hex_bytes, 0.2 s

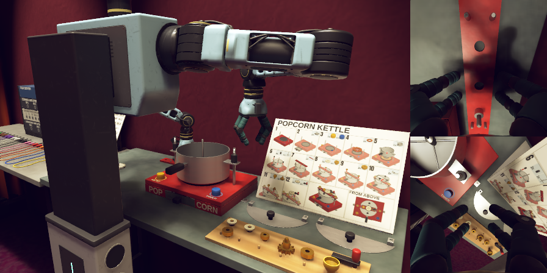R 148 249 926, 0 100 0, 99 0 17, 34, tips 19 -25 131, 19 25 131, -19 25 131, -19 -25 131. L -89 480 1322, 0 100 0, 58 0 81, 53, tips 19 35 118, 19 -35 117, -19 -35 117, -19 35 118. Base. Camera 1301, 0 25 97, 100 1 0

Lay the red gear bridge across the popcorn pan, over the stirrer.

804803801800800800B28800800800800800800800800800800800800800800800800800800852800800800800800800800800800800800800800800800
